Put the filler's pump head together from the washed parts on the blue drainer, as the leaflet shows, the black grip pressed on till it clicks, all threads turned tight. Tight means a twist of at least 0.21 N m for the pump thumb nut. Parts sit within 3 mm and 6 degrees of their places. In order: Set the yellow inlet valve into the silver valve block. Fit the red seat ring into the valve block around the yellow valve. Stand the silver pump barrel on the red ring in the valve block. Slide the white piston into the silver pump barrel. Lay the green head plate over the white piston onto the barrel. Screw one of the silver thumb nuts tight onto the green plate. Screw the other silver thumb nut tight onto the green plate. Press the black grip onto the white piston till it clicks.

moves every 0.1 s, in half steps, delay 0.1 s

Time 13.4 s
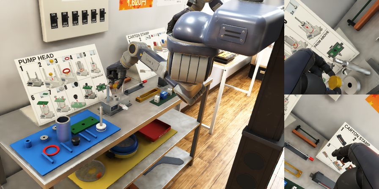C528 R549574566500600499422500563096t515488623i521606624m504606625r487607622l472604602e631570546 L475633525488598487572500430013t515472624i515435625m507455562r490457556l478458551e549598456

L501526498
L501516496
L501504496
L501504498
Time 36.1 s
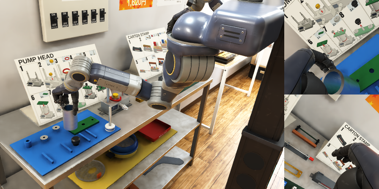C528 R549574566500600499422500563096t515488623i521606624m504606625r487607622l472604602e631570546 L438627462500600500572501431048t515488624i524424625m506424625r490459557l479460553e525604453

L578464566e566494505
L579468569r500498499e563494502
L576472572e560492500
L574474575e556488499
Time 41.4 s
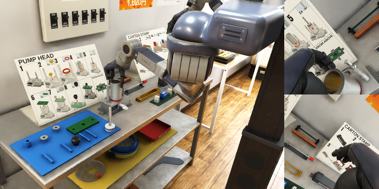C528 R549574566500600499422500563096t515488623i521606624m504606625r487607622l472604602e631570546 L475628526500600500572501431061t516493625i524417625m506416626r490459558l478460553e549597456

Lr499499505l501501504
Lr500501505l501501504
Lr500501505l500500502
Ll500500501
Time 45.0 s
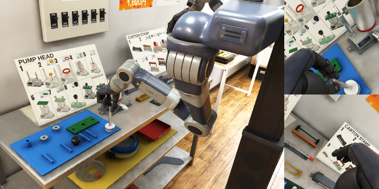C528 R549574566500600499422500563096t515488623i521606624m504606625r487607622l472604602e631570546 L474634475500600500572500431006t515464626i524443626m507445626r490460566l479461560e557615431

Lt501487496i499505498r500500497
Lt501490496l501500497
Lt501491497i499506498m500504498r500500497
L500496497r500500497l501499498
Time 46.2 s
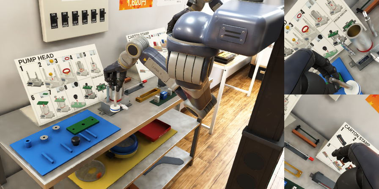C528 R549574566500600499422500563096t515488623i521606624m504606625r487607622l472604602e631570546 L480612491495600494572499430003t515461624i524443625m506444625r490459557l479459552e558602448

L517438578491500508500
L512442581491500508500
L507448585492500507500r500499499
L499452584494500505500
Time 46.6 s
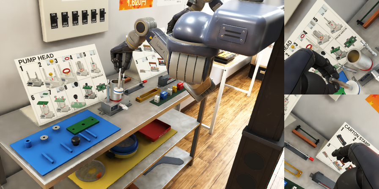C528 R549574566500600499422500563096t515488623i521606624m504606625r487607622l472604602e631570546 L482601507490599487572498430003t515461624i523443626m506444625r490458557l478459551e557594456

L490460577495500506500
L484470565e473454532
L482480551499500502500e475460526
L482486537499500502500
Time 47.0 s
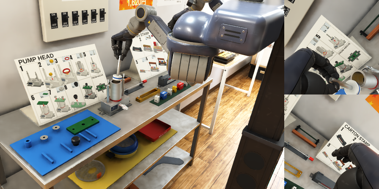C528 R549574566500600499422500563096t515488623i521606624m504606625r487607622l472604602e631570546 L479593524487598483572498431003t515461624i523443626m506444625r490458556l478458551e552583465

L488492519
hold
hold
hold
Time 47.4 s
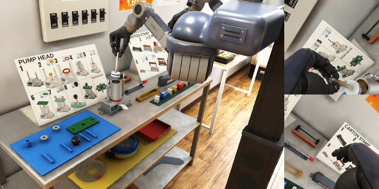C528 R549574566500600499422500563096t515488623i521606624m504606625r487607622l472604602e631570546 L477592528486598483572498431003t515461624i523443626m506444625r490458556l478458551e548579468

hold
hold
L501512496506502502500
L502522494509502502500
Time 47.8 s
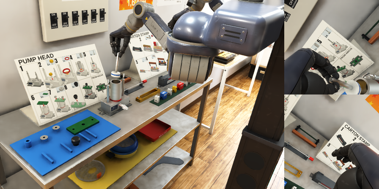C528 R549574566500600499422500563096t515488623i521606624m504606625r487607622l472604602e631570546 L477592528486598484572498430003t515461624i523443626m506444625r490458556l478458551e548579468

L502526494507500500500
L501522496
L501512496
L500502497
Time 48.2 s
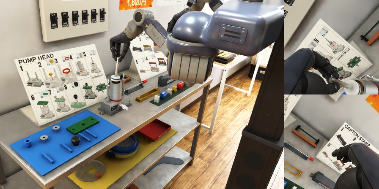C528 R549574566500600499422500563096t515488623i521606624m504606625r487607622l472604602e631570546 L478598527486598488572502430003t515461624i523443626m506444625r490458556l478458551e550584465

L501504498
L501508498
L504506501
L506502502
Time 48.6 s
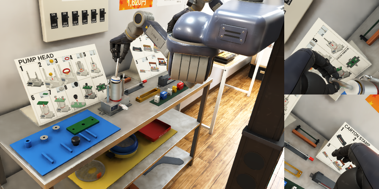C528 R549574566500600499422500563096t515488623i521606624m504606625r487607622l472604602e631570546 L478600528486598488572502430003t515461624i523443626m506444625r490458556l478458551e550585464

L506500505
L506500505503500500500
L501500498504500498500
L497504490505500496500
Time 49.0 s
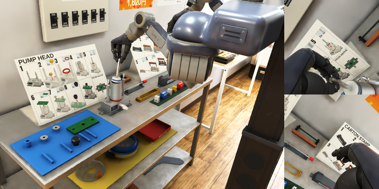C528 R549574566500600499422500563096t515488623i521606624m504606625r487607622l472604602e631570546 L479600529486598489572502430003t515461624i523443626m506444625r490458556l478458551e550585464

L492510487508500493500
L489514484512500491500
L487516480512500491500
L489522482512500491500e503510492
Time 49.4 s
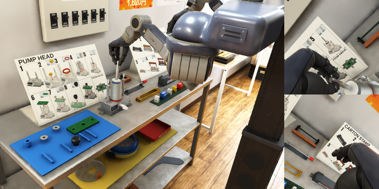C528 R549574566500600499422500563096t515488623i521606624m504606625r487607622l472604602e631570546 L477603527492600496572503430003t515461624i523443626m506444625r490458556l478458551e550588463

L492530487508500493500e503512492
L496536489505500496500e501518488
L498538493e500520487
L500538497e500518487
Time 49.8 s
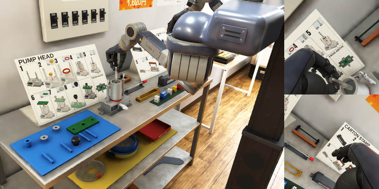C528 R549574566500600499422500563096t515488623i521606624m504606625r487607622l472604602e631570546 L476610525495600500572504431003t515461624i523443626m506444625r490458556l478458551e551590461

L501532498
L501524496
L501512496
hold
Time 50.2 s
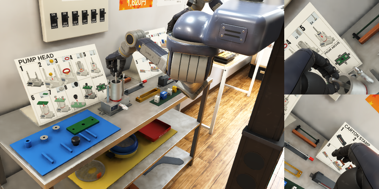C528 R549574566500600499422500563096t515488623i521606624m504606625r487607622l472604602e631570546 L476617525495600500572504431003t515461624i523443626m506444625r490458556l478458551e551594459

hold
Lt500491497i499506498m500503499
L500500497t500497499i500502499m500501499
Lt500501500i500499500m500499500
Lt500502500i500498500m500498500
Lt500503500i499497500m500496500
Lt500504500i500496500m500495500
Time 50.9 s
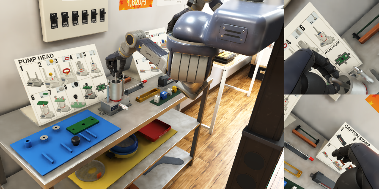C528 R549574566500600499422500563096t515488623i521606624m504606625r487607622l472604602e631570546 L476617525495600500572504431007t515464625i524441626m506442625r490458556l478458551e551594458

Lt500506500i500494500m500493500r500500503l500501502
Li500497500m500496500r500501504l501502505
Lr500500505l500501504
Lr500500504
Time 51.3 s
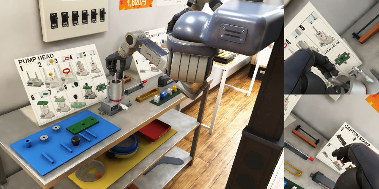C528 R549574566500600499422500563096t515488623i521606624m504606625r487607622l472604602e631570546 L476617525495600500572504431018t515469625i524436626m506436625r490458559l478460554e551594458

Lr500500504l500500502
Lr500500502
Lr500500502
Ll500500502
hold
L499500494t500504500i500496500m500496501r500501501
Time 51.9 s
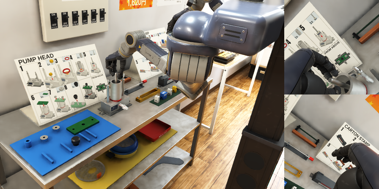C528 R549574566500600499422500563096t515488623i521606624m504606625r487607622l472604602e631570546 L476617525495600500572504431018t515470624i523437626m506436625r490458564l478460558e551594458

L492500484t500513500i500487500m500488501
L483504472t500520500i500480500m500480500r500501501l501501501
L474510461t500525500i500475500m500475500r500501501
L472520454500498497500t500520500i500481500m500480500
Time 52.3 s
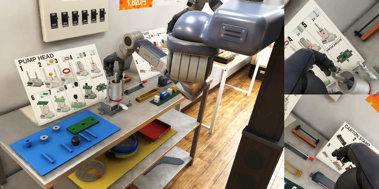C528 R549574566500600499422500563096t515488623i521606624m504606625r487607622l472604602e631570546 L473618521495600500572504430048t515484625i523421626m506421626r490459565l478461559e550595458

L468526449
L465530446500498500500e491520488
L465532444500496500500e491518488
L466534445500496497500
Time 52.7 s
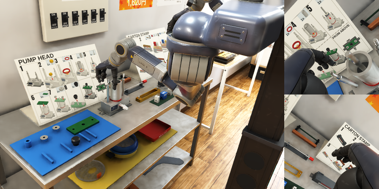C528 R549574566500600499422500563096t515488623i521606624m504606625r487607622l472604602e631570546 L466624510496600500573503432080t515501625i524406626m506406626r490460566l479461560e548599455

L465534446501496498500
L463534445501496498500
L465534444500496497500
L466534445
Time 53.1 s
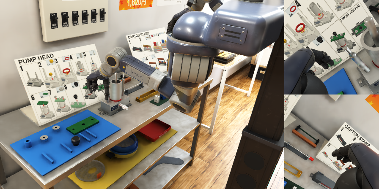C528 R549574566500600499422500563096t515488623i521606624m504606625r487607622l472604602e631570546 L457633497498600500575501434080t515501625i524406626m506406626r490460566l479461560e544605450

L467534448500496500500e484514488
L467534448501496498500
L470532450
L472530454500498500500
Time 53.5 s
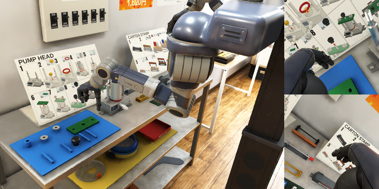C528 R549574566500600499422500563096t515488623i521606624m504606625r487607622l472604602e631570546 L450640486499600500577501436080t515501625i524406626m506406626r490460566l479461560e540609447

L476526462
L481522466
L484518471
L488514476500498500500
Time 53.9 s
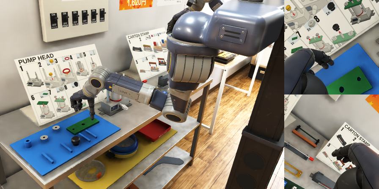C528 R549574566500600499422500563096t515488623i521606624m504606625r487607622l472604602e631570546 L445645480499600500577501436080t515501625i524406626m506406626r490460566l479461560e538611445

hold
L498500493
L500498497
hold
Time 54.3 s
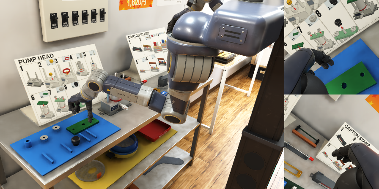C528 R549574566500600499422500563096t515488623i521606624m504606625r487607622l472604602e631570546 L444647478499600500578501437080t515501625i524406626m506406626r490460566l479461560e537612444

L501502498t500497500i500503500m500503500
L501516498501500498500t500496500m500504500e500498503
L500532500i500503500
L500540500t500497500i500503500m500504500
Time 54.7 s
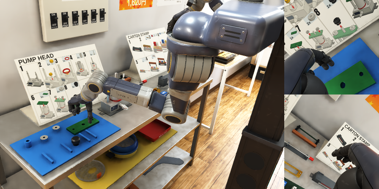C528 R549574566500600499422500563096t515488623i521606624m504606625r487607622l472604602e631570546 L444649478500600500578500437074t515498625i523409626m506408626r490460566l479461560e537612444

L501538498t500497500i500503500m500505500
L502530497500500500500t500497500i500503500
L502522497t500497500i500503500m500505500
L500512497t500497500i500503500m500505500
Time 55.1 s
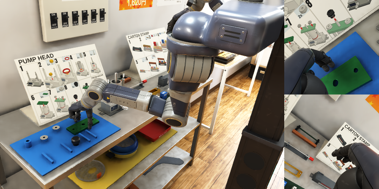C528 R549574566500600499422500563096t515488623i521606624m504606625r487607622l472604602e631570546 L444657478500600500578500437067t515495625i523412626m506413626r490460566l479461560e537614441

Lt500497500i500503500m500505500
Lt500497500i500504500m500505500
Lt500496500i500504500m500505500
Li500504500m500506500
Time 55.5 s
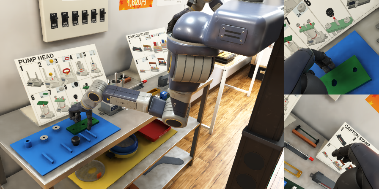C528 R549574566500600499422500563096t515488623i521606624m504606625r487607622l472604602e631570546 L444658478500600500578500437059t515491625i523416626m506418626r490460566l479461560e537614441

Lt500496500i500504500
Lt500501500i500504500m500500499
Li500505500
Lt500496499i500502499m500503499
Lt501489499i500504499m500507499r500500497l500500498
Lt501484499i500506499m500508499l501500497
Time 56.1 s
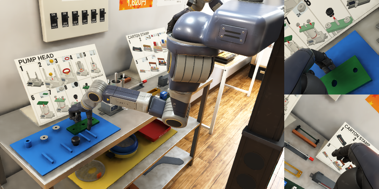C528 R549574566500600499422500563096t515488623i521606624m504606625r487607622l472604602e631570546 L444658478500600500578500437055t515490624i524420625m506420625r490460565l479461559e537614440

Lr500500497
L501496498t501484499i499507500m500509499r500500497l501499497
L501482498r500500497
L504462501i499508499l500500498
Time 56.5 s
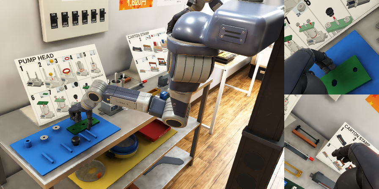C528 R549574566500600499422500563096t515488623i521606624m504606625r487607622l472604602e631570546 L444657478500600500578500437053t515489625i524420625m506420625r490460562l479461556e537614441

L515440506r500500497l500500498e507484520
L529424512e516480525
L540414520i500507499r500499497l500499498e521478526
L547410527e522476527
